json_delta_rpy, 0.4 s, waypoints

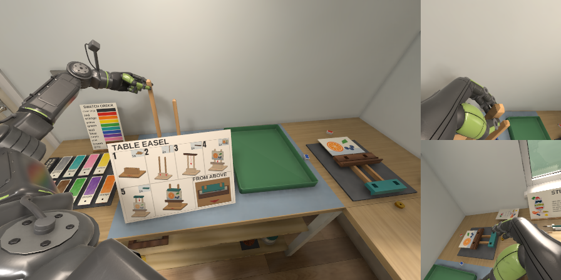R 391 -299 463, 67 51 -54, 57 -82 -5, 96, tips 15 -12 123, 21 106 124, 4 106 125, -13 107 122, -28 104 102. L 541 573 353, 48 -77 -41, -79 -59 17, 10, tips 14 -33 124, 23 -59 125, 5 -59 125, -11 -43 56, -22 -42 51. Base. Head 29 41. Camera 95 42 627, 66 36 -66, 48 -88 0

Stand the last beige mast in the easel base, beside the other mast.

{"right": {"position": {"x": -0.4, "y": 0.0, "z": 0.1}, "rotation": {"roll": 0.1, "pitch": 0.0, "yaw": 0.0}}, "left": {"position": {"x": -3.1, "y": 8.9, "z": -19.9}, "rotation": {"roll": 0.1, "pitch": 0.1, "yaw": 0.2}, "grip": 0.00, "thumb": {"thumb_x": 1.4, "thumb_y": -24.3, "thumb_z": -9.1}, "index": {"index_x": -1.3, "index_y": 10.4, "index_z": -4.0}, "middle": {"middle_x": 0.2, "middle_y": 14.2, "middle_z": -7.1}, "ring": {"ring_x": 0.2, "ring_y": 0.2, "ring_z": -0.1}, "little": {"little_x": 0.7, "little_y": 0.8, "little_z": 0.7}}}
